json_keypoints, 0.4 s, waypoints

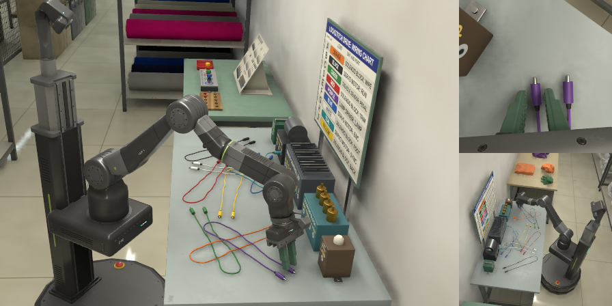R 792 -68 27, 28 -9 -96, -30 -95 0, 22. Base. Camera 1137 -1179 921, -40 81 -43, 88 47 5
{"arm": {"points": [758.5, -57.2, 141.6, 798.3, -48.2, 26.9, 785.9, -87.9, 27.0]}, "base": [0.0, 0.0, 0.000]}

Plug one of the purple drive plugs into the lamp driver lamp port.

{"arm": {"points": [757.4, -57.9, 130.2, 794.7, -58.4, 15.7, 788.8, -77.5, 15.6]}, "base": [0.2, 0.1, 0.000]}
